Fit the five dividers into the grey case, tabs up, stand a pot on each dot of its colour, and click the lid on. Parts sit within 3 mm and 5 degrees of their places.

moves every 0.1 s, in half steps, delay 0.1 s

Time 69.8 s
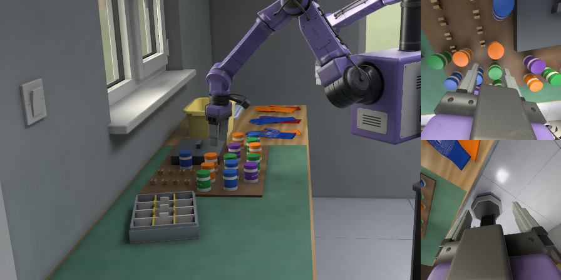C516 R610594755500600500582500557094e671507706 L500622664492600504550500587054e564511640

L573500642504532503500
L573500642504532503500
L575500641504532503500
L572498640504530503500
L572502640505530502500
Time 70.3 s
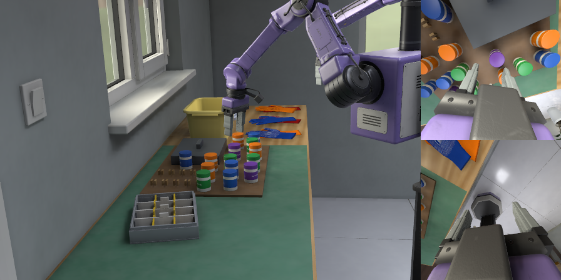C516 R610594755500600500582500557094e671507706 L515622691491599508567500574054e573514650

L572506640505528502500e508528536
L572514639505526502500e497534535
L567522630504524503500e489540537
L552530602504520503500e484540532
L536534569503514501500e484534526
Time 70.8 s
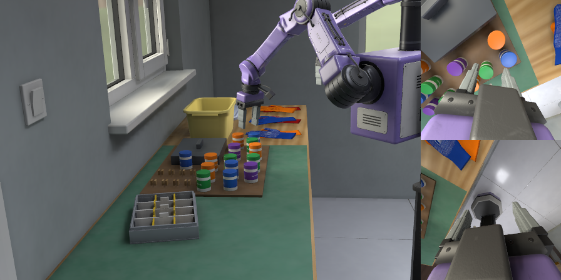C516 R610594755500600500582500557094e671507706 L527623715491599511579500562054e575520658

L518526538503508501500
L508516516
hold
hold
hold
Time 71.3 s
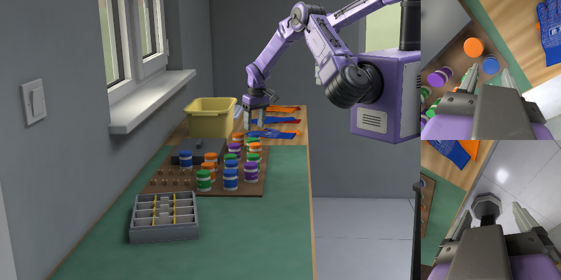C516 R610594755500600500582500557094e671507706 L533628727491599513583500555054e573524661

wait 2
L500510500
L500522500
L501534502
L499540503
L499536503
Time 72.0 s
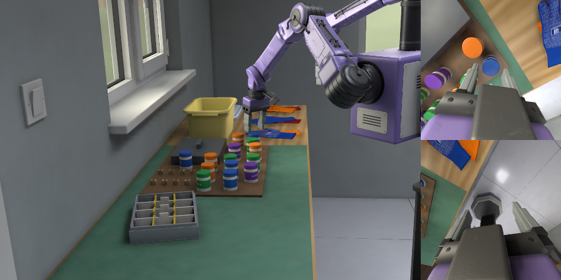C516 R610594755500600500582500557094e671507706 L534631727491599513583500555054e573526662

L500530500
L500518500
hold
hold
L500500500500500500460
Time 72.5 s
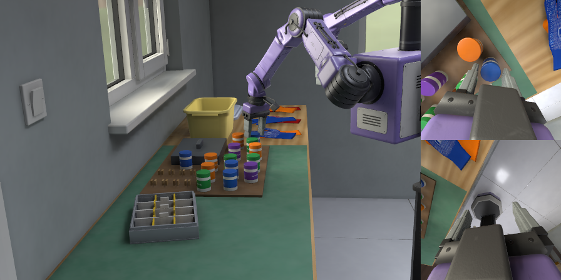C516 R610594755500600500582500557094e671507706 L533636727491599513583500555054e572529664

L500500500500500500460
L500500500500500500460
L500500500500500500490
L500498500500500500490
L500484500500500500490
L500464500
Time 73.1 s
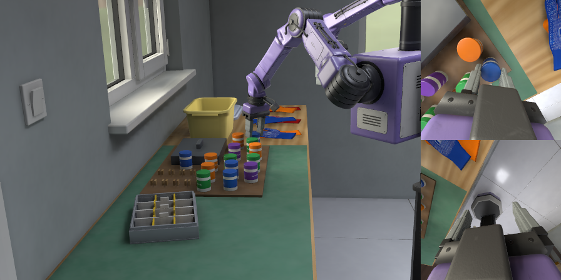C516 R610594755500600500582500557094e671507706 L533637727491599513583500555042e572529664

L500430496
L496402487500496500500
L480396454500492500500
L463410418500486500500
L448438388500482500500
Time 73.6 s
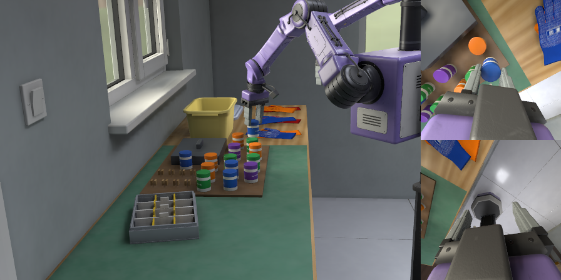C516 R610594755500600500582500557094e671507706 L532622724491599513582500557042e574522659

L439462370499480498500
L435482361499478498500
L434492359499478498500
L435498356497478499500
L435500356498476501500
